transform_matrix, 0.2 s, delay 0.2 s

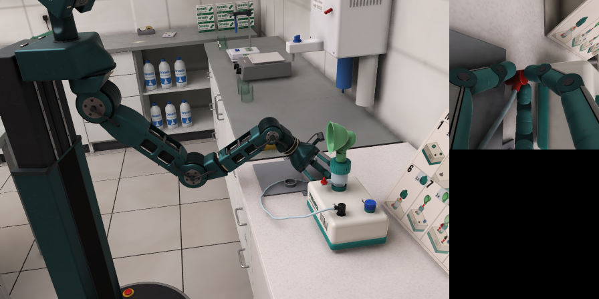R 742 8 28, 75 -45 -48, -18 -84 51, 14, tips 0 -20 153, 8 5 153, -15 9 153. Base. Camera 575 -1030 682, -13 88 -46, 99 11 -7
matrix: 0.633 -0.178 0.754 0.742 0.296 -0.844 -0.448 0.008 0.716 0.506 -0.481 0.028; gripper: 0.014; thumb: 0.000 -0.020 0.153; index: 0.008 0.005 0.153; middle: -0.015 0.009 0.153
base: 0.000 0.000 0.000

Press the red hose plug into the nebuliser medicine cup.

matrix: 0.634 -0.178 0.753 0.742 0.296 -0.844 -0.448 0.008 0.715 0.506 -0.482 0.027; gripper: 0.000; thumb: 0.000 -0.007 0.147; index: -0.006 -0.004 0.143; middle: -0.001 0.001 0.144
